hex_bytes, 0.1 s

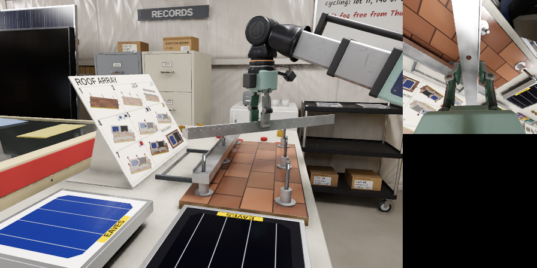R 155 133 740, 0 100 0, 43 0 -90, 36. Base. Camera 1157, 0 22 98, 100 0 0

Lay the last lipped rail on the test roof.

81883880780780B6BBBA7800800800
